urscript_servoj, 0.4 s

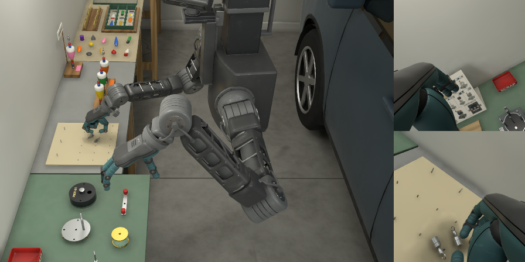R joints 5 28 -19 107 9 -70 33, 525 -250 37, 0 0 -100, 99 -11 0, 11, tips 17 28 107, 18 66 108, 6 44 75, -10 40 66. L joints -13 86 63 104 90 -104 10, 382 529 552, 0 0 -100, -100 0 0, 96, tips 15 12 123, 21 -106 124, 4 -106 125, -13 -107 122. Torso joints 452. Base. Camera 375 1339 1389, -14 -75 -65, -99 15 4
servoj([0.0954, 0.4836, -0.3378, 1.8737, 0.1569, -1.2232, 0.5838]) # right
rq_move(225) # right
set_thumb([0.017, 0.028, 0.107]) # right
set_index([0.018, 0.066, 0.108]) # right
set_middle([0.006, 0.044, 0.075]) # right
set_ring([-0.010, 0.040, 0.066]) # right
servoj([-0.2211, 1.4967, 1.0997, 1.8091, 1.5785, -1.8070, 0.1761]) # left
rq_move(0) # left
set_thumb([0.015, 0.012, 0.123]) # left
set_index([0.021, -0.106, 0.124]) # left
set_middle([0.004, -0.106, 0.125]) # left
set_ring([-0.013, -0.107, 0.122]) # left
set_torso([0.452])
set_base([0.000, 0.000, 0.0000])

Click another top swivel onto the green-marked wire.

servoj([0.1126, 0.4104, -0.3850, 1.8230, 0.0552, -1.2396, 0.6477]) # right
rq_move(224) # right
set_thumb([0.018, 0.028, 0.107]) # right
set_middle([0.006, 0.044, 0.074]) # right
set_base([0.000, 0.000, 0.0001])
